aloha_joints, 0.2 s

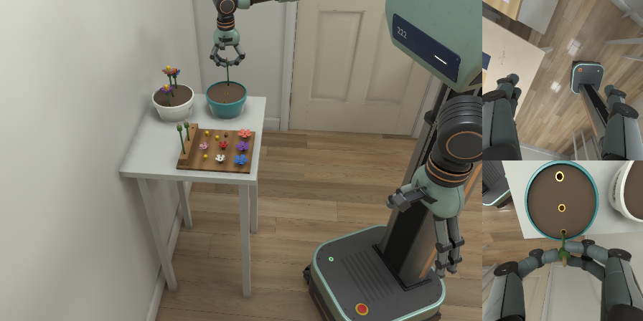R joints 0 62 84 61 -87 22, 410 -582 157, -1 -2 -100, 89 -46 0, 7, tips 0 -13 129, 12 11 130, -12 11 130. L joints -14 119 130 -76 61 -50, 371 360 337, 0 0 -100, 0 -100 0, 126, tips 0 75 145, 12 -74 147, -12 -74 147. Torso joints 844. Base. Camera 794 662 931, -23 -68 -69, -94 34 -2
[-0.241, 2.085, 2.267, -1.323, 1.058, -0.876, 1.00, 0.000, 0.075, 0.145, 0.012, -0.074, 0.147, -0.012, -0.074, 0.147, -0.005, 1.084, 1.462, 1.067, -1.517, 0.380, 0.05, 0.000, -0.013, 0.129, 0.012, 0.011, 0.130, -0.012, 0.011, 0.130, 0.844, 0.000, 0.000, 0.000]

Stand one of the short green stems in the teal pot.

[-0.242, 2.087, 2.267, -1.322, 1.057, -0.876, 1.00, 0.000, 0.075, 0.145, 0.012, -0.074, 0.147, -0.012, -0.074, 0.147, 0.006, 1.050, 1.440, 1.034, -1.513, 0.363, 0.00, 0.000, -0.010, 0.128, 0.012, 0.008, 0.129, -0.012, 0.009, 0.129, 0.844, 0.000, 0.000, 0.000]
